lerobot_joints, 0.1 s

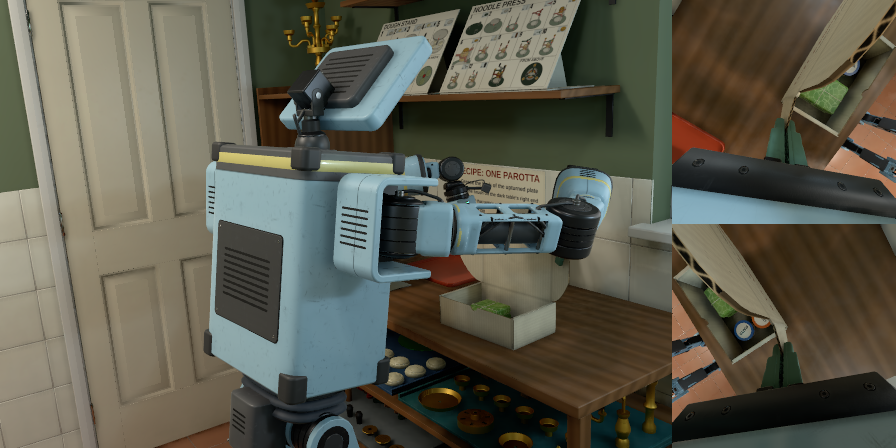R joints 90 31 -73 66 88 -85 -33, 598 -201 200, 9 27 -96, 92 -40 -3, 2. L joints 93 15 -76 53 88 -84 -38, 613 98 198, 5 -27 -96, -96 -27 2, 2. Torso joints 509. Base. Camera -730 -1048 650, 59 78 -21, 78 -62 -7
{"right_j1.pos": 90.2, "right_j2.pos": 31.3, "right_j3.pos": -72.6, "right_j4.pos": 66.4, "right_j5.pos": 88.0, "right_j6.pos": -85.0, "right_j7.pos": -33.1, "right_grip.pos": 2, "left_j1.pos": 92.9, "left_j2.pos": 15.4, "left_j3.pos": -75.5, "left_j4.pos": 53.3, "left_j5.pos": 88.0, "left_j6.pos": -84.5, "left_j7.pos": -37.6, "left_grip.pos": 2, "t1.pos": 509.2, "forward.pos": 0.0, "left.pos": 0.0, "turn_left.pos": 0.0}

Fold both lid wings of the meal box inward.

{"right_j1.pos": 89.6, "right_j2.pos": 32.8, "right_j3.pos": -72.7, "right_j4.pos": 71.6, "right_j5.pos": 85.6, "right_j6.pos": -83.6, "right_j7.pos": -19.7, "right_grip.pos": 0, "left_j1.pos": 92.4, "left_j2.pos": 17.3, "left_j3.pos": -75.8, "left_j4.pos": 59.2, "left_j5.pos": 85.6, "left_j6.pos": -82.7, "left_j7.pos": -24.3, "left_grip.pos": 0, "t1.pos": 508.7, "forward.pos": 0.1, "left.pos": 0.1, "turn_left.pos": 0.0}
